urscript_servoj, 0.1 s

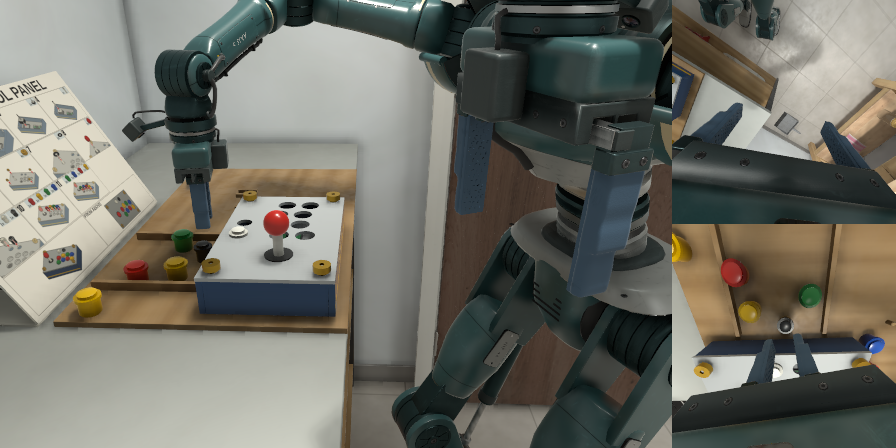R joints 107 36 -119 90 -76 71 59, 509 -201 88, 0 0 -100, -19 -98 0, 27. L joints 106 71 -78 124 -70 109 -123, 335 290 256, 0 0 -100, 0 100 0, 110. Torso joints 407. Base. Camera 546 537 401, -29 -86 -42, -95 32 -1
servoj([1.8626, 0.6357, -2.0813, 1.5688, -1.3238, 1.2477, 1.0223]) # right
rq_move(193) # right
servoj([1.8552, 1.2326, -1.3684, 2.1558, -1.2173, 1.9022, -2.1489]) # left
rq_move(0) # left
set_torso([0.407])
set_base([0.000, 0.000, 0.0000])

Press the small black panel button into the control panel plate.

servoj([1.8318, 0.6309, -2.0870, 1.5350, -1.3385, 1.2270, 0.9989]) # right
